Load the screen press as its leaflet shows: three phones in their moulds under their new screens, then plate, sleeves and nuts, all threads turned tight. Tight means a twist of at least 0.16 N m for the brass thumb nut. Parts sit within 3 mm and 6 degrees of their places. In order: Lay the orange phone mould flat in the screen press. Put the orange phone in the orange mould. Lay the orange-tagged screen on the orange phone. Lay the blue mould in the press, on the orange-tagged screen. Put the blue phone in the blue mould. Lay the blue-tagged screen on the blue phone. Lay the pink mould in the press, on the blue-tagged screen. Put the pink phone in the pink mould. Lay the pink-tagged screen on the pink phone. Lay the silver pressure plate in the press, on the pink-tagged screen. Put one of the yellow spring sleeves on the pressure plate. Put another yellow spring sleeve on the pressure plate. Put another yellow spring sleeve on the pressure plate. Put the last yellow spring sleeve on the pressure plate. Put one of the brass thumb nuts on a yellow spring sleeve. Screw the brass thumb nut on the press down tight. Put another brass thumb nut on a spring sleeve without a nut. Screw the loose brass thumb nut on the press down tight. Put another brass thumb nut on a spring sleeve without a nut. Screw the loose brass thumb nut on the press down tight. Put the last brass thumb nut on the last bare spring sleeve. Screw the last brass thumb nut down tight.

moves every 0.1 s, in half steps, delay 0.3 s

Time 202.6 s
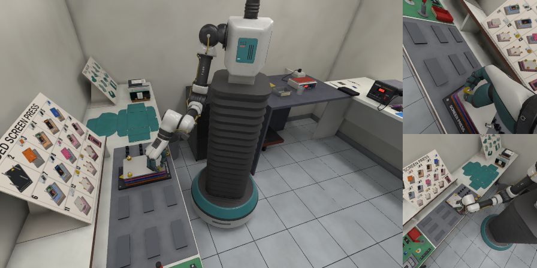C536 R457656398500600500433500425013t514533624i524561625m506562625r490543556l478542551e499621491

Rt501493500r500499503l500499503
R502496499t501496500m500499500r500500502l500500502
R502494499t501505500r500499504l500499504
R502482499t500512499i500497499m500496499r500499503l501500502
R500470504500502500500t501517497i500495498m500494498r500500499l501500499
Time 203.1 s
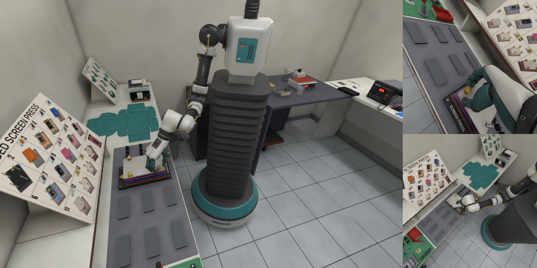C536 R457656398500600500433500425034t515521624i524570626m506570625r490541561l478540556e499621491

R494460529500510500500t499500500i500501500m500501500r500500502l501500501
R487460559500520500500m500503501
R477470594500532500500r500500502l500500502
R470486617500542500500r500500501l500500501
R467498630501546502500
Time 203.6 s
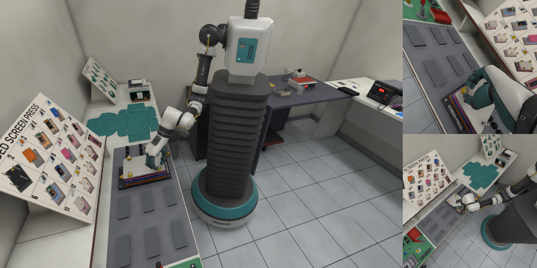C536 R456652400500600500432500427018t516533622i523566624m506566624r490541563l479539557e498621492

R469510624501546502500
R479546589502532499500
R491580546502518499500
R498584514
R501564502
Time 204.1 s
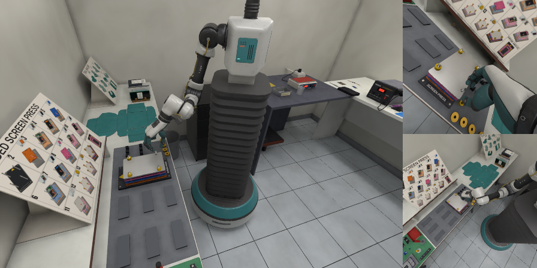C536 R449649427500600499411499454029t515525624i523569625m506569625r490540566l479539560e491621514

R502532499
hold
R502498499
hold
hold
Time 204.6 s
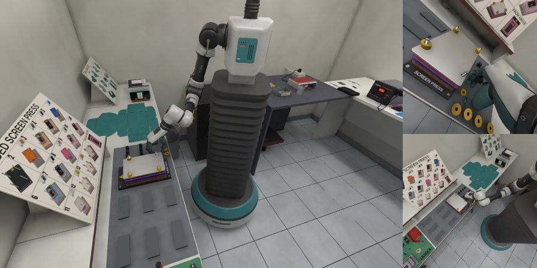C536 R448665433500600500408500461029t515525624i523569625m506569625r490540566l479539560e493621521

hold
hold
R503496497
hold
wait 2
R500510500
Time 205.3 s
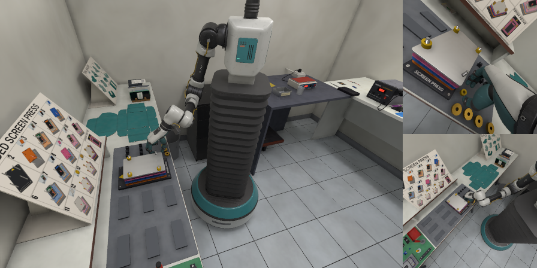C536 R448665433500600500408500461029t515525624i523569625m506569625r490540566l479539560e493621520

R501522502
R501526502
R503520501
R502516499
R502514499
hold
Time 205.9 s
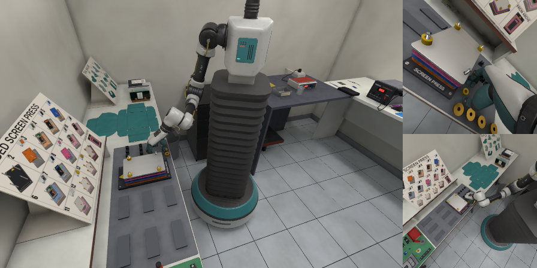C536 R448669433500600500408500461029t515525624i523569625m506569625r490540566l479539560e494621520

hold
hold
Rt500511500i500488500m500488500
hold
Rt500506501i500494500m500495500
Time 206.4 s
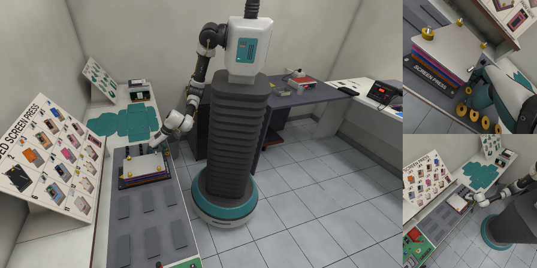C536 R448672433500600500408500461029t515525624i523569625m506569625r490540566l479539560e495622520

R503502501t501505499i500496499m500498499r500500499l500500499
Rt502510497i499495498m499497498r500500497l500500497
Rt502513495i499493497m499494497l501500497
R502498499i499492497r500500497
R502492499t501511496i499491497m500493497r500500497l501501497
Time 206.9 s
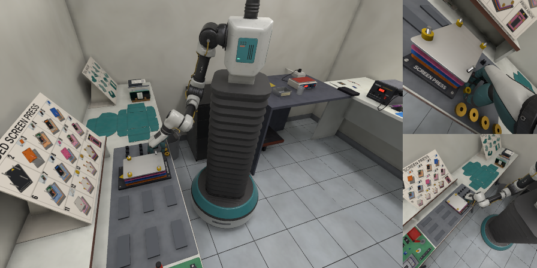C536 R448671433500600500408500461013t515533624i524561626m507561625r490540565l479539559e495621520

R502478499t500511497
R502460499m500494498r500500497
R502434499i498493498r500500497l500500498
R503406497
R504398480r500501497l500500498
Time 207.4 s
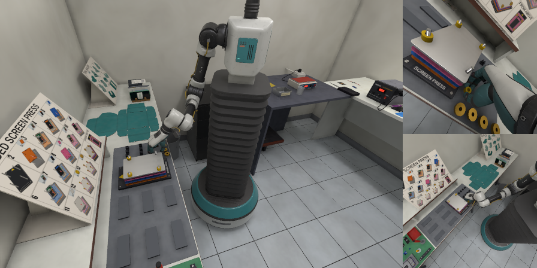C536 R448669434500600500408500461009t515535624i524559625m506559624r490540561l479540555e494621520

R508412455
R508442441
R508478446t500512496r499501499l500501499
R506502466
R504506485
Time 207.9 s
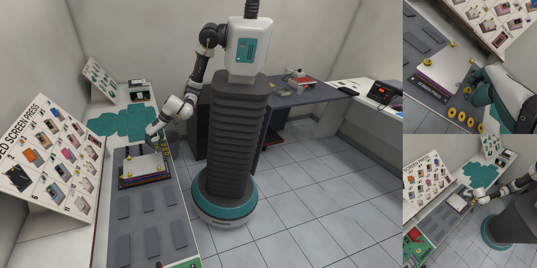C536 R448649428500600500408500461009t515535624i524560625m506559625r490541557l479540552e491621515

Rr500502499l500501499
hold
hold
hold
hold
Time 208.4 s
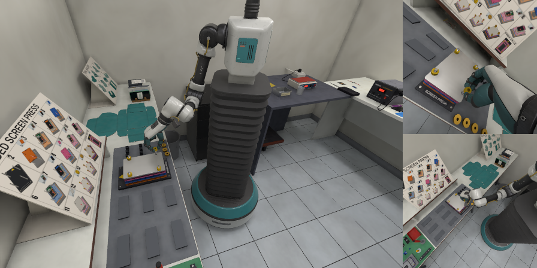C536 R449649422500600500408500461009t515535624i524560625m506559625r490543556l478542551e494622506

R503502501
R502506504
R502510504
R503510501
R502506499
hold
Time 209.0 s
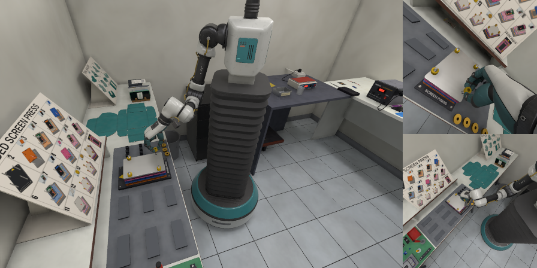C536 R449650423500600500408500461009t515535624i524560625m506559625r490543556l478542551e494622507

hold
hold
R503508501
R503518501
R503524501
R502520499
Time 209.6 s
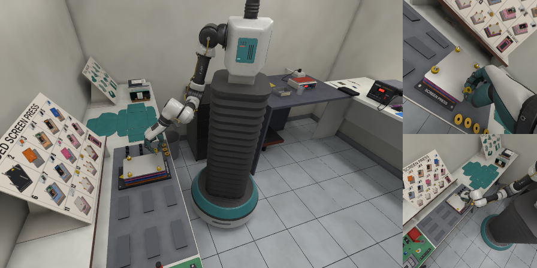C536 R449651423500600500408500461009t515535624i524560625m506559625r490543556l478542551e494622507

R502512499
hold
hold
Rt500506498i499497499m500497499
R502498499t500499500i500499500m500499500
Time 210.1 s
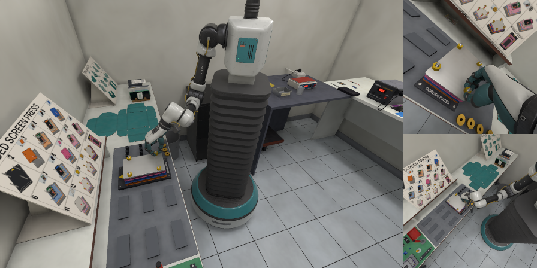C536 R449656423500600500408500461009t515535624i524560625m506559625r490543556l478542551e495622508

Rt500498500i500502500m500502500
Rt500496500i500504500m500504500
Rt500490500i500511500m500511500r500499502l500499501
Rt500485500i500515500m500515500r500496504l501497503
Rt501485500i500515500m501510500r500499505l500499504
Rt501489500i499511500m501504500r500499503l500499503
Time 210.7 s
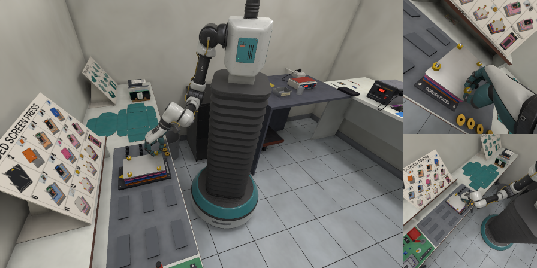C536 R449656423500600500408500461015t514532624i524562625m506562625r490543556l478542551e495622508

Rt500499500r500501505l501500506
Rt500503500m500499500
Ri500501500
R502496499i500499500r500500502
R502490499i501497500
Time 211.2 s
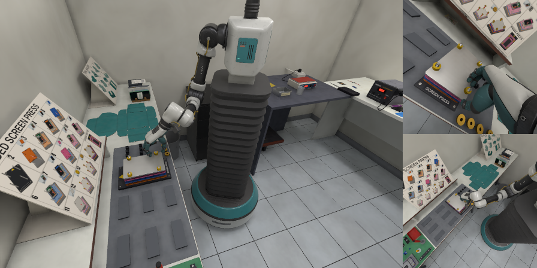C536 R449656423500600500408500461045t515517624i523579625m507574625r490541562l479539557e495622508

R502480499i501496500r500499501
R501468513i500496500r500499501
R501456535500498500500i500497500
R500464571500496500500
R498480605500494500500
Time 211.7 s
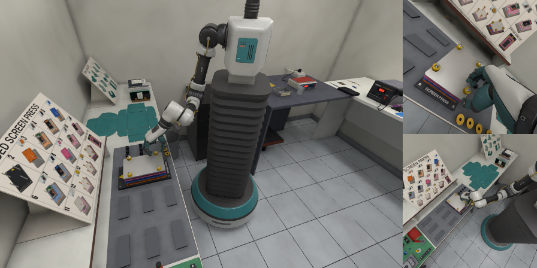C536 R449654423500600500408500461040t515520624i524576625m506573625r490541565l479539559e495622508

R496506625500494500500
R497528627500492500500
R500550615500494500500
R501566597500494500500
R500566577502496499500
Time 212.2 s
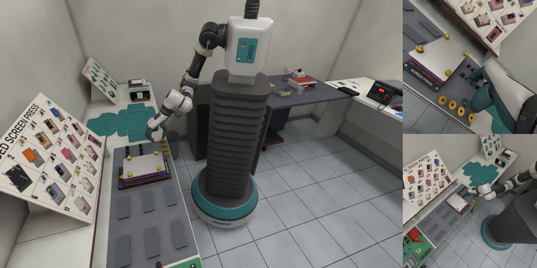C536 R448650445500600500410500457039t515520624i524574625m506573625r490540566l479540559e484616531

R500552553502496499500
R501530530
R501514513
hold
R501498497
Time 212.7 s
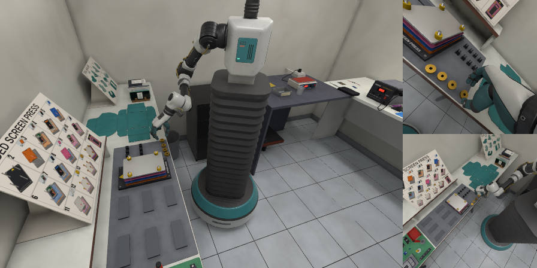C536 R448664465500600500412500453039t515520624i524574625m506573625r490540566l479540559e477601555

hold
R501500497
R502512499
R501526497
R503530497
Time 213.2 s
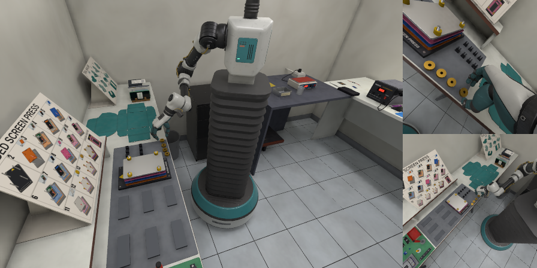C536 R448665466500600500412500453039t515520624i524574625m506573625r490540566l479540559e477599557

R501526497
R502514499
hold
hold
Rt500505500i500495500m500495500
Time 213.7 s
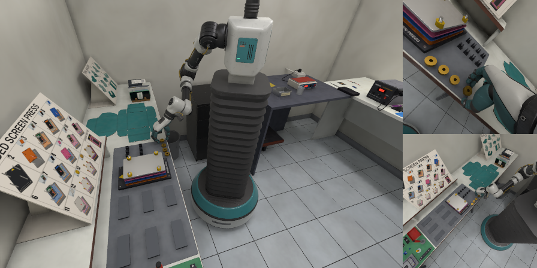C536 R447671467500600500412500453039t515520624i524574625m506573625r490540566l479540559e481603555

Rt500511500i500489500m500489500
Ri500489500m500489500
Rt500510500i500490500m500495500
Rt500498500i500495500m500501500
Rt500505498i499498499m500497498r500500499
Rt501514496i498494498m500492497r500500497l500500497
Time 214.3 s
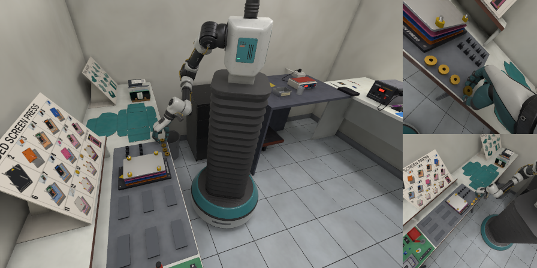C536 R448671466500600500412500453021t515528624i524564625m506564625r490540566l479540559e482603555

Rt502519494i498493497m499491497
Rt502514496i499494498m500494498r500500497
R501492497t502514496i499493498m500493498r500500497l501500498
R501484497t501514496i499492498l501501498
R501464497t501515496r500500497l501501498
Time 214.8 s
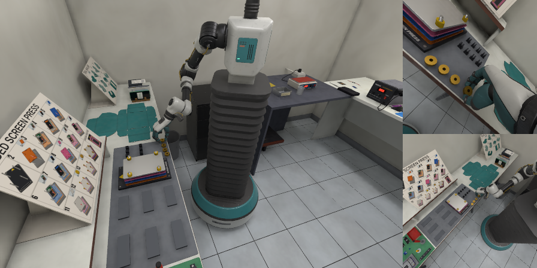C536 R448671467500600500412500453019t515529624i523563625m506562625r490540563l479540557e482603555

R503444497m499492497r500500497l500500498
R500424491501498502500t501516496l500500498
R499414487501496502500t501516495r500501497l500500498
R496414471500488500500t501519494i499490497m500491496l500501498
R488432437500472500500
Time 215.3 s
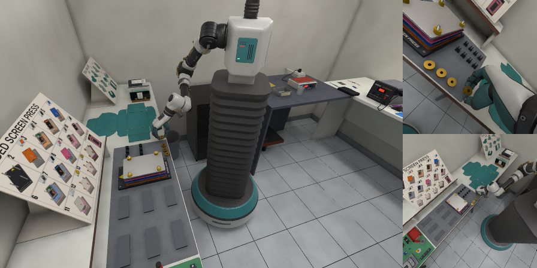C536 R448664466500600500412500453019t515529624i524563625m506562625r490540559l479540554e477600557

R480454399500456500500t502520494i498488497m500489496r499501499
R472474377500446500500l500501499
R470488368500444500500i498489496r499502499
R470496368500442500500
R469498367500442500500
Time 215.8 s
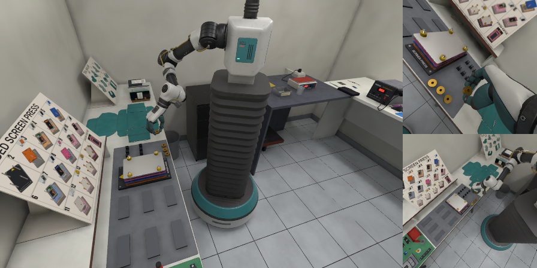C536 R444648452500600500424500435018t515529624i524563626m506562625r490541557l479541551e452582549

R467496367498442501500
R469498367498442501500
R470498368498442501500
R472498372498442501500
R473496380498446501500
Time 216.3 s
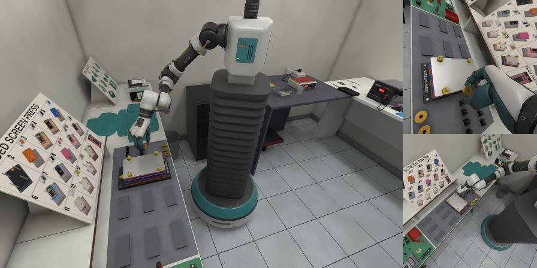C536 R435647420500600501464501407018t515529624i524562625m506561625r490543556l478542551e456600526

R479498397498454501500
R489504428498466501500
R496508458498480501500
R500506485
R501498497500498500500
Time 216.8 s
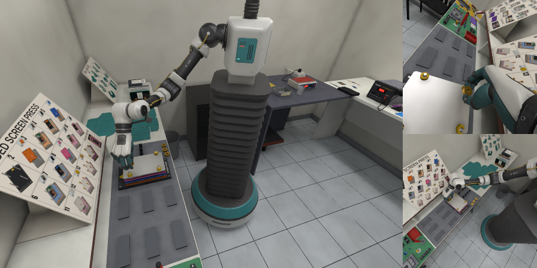C536 R428647392500600500508500400018t515529624i524562625m506561625r490543556l478542551e462603488

hold
hold
hold
hold
hold
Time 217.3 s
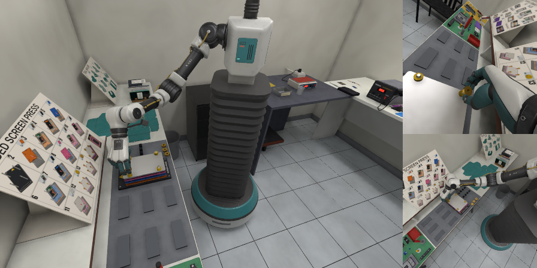C536 R427649388500600500514500401018t515529624i524562625m506561625r490543556l478542551e463601479

R504494505
hold
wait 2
R500502500
R499506498
R500510500
